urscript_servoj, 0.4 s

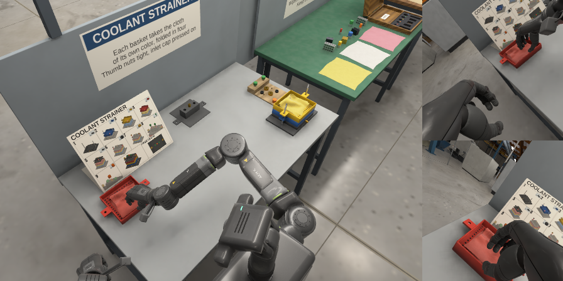R joints 104 15 -114 95 37 -53 99, 579 46 76, 28 15 -95, 93 20 31, 23, tips 15 27 125, 21 64 125, 4 66 125, -13 66 121, -28 66 109. L joints 55 76 -32 131 76 -80 42, 398 281 162, -1 -9 -100, -99 17 0, 28, tips 15 -25 124, 24 -68 125, 6 -69 125, -10 -40 66, -22 -39 59. Torso joints 270. Base. Camera -78 285 1188, 45 -48 -75, -72 -69 0
servoj([1.8135, 0.2592, -1.9942, 1.6613, 0.6388, -0.9224, 1.7228]) # right
rq_move(193) # right
set_thumb([0.015, 0.027, 0.125]) # right
set_index([0.021, 0.064, 0.125]) # right
set_middle([0.004, 0.066, 0.125]) # right
set_ring([-0.013, 0.066, 0.121]) # right
set_little([-0.028, 0.066, 0.109]) # right
servoj([0.9538, 1.3184, -0.5547, 2.2830, 1.3213, -1.3951, 0.7277]) # left
rq_move(181) # left
set_thumb([0.015, -0.025, 0.124]) # left
set_index([0.024, -0.068, 0.125]) # left
set_middle([0.006, -0.069, 0.125]) # left
set_ring([-0.010, -0.040, 0.066]) # left
set_little([-0.022, -0.039, 0.059]) # left
set_torso([0.270])
set_base([0.000, 0.000, 0.0000])

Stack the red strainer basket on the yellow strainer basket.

servoj([1.8145, 0.2502, -2.0120, 1.6514, 0.6320, -0.9096, 1.7393]) # right
rq_move(206) # right
set_thumb([0.015, 0.029, 0.124]) # right
set_index([0.021, 0.063, 0.125]) # right
set_middle([0.004, 0.063, 0.125]) # right
set_ring([-0.013, 0.064, 0.121]) # right
servoj([0.9509, 1.3188, -0.5561, 2.2831, 1.3191, -1.3924, 0.7278]) # left
rq_move(179) # left
set_thumb([0.015, -0.026, 0.124]) # left
set_middle([0.006, -0.068, 0.125]) # left
set_little([-0.021, -0.039, 0.059]) # left
set_torso([0.271])
set_base([0.000, 0.000, 0.0001])
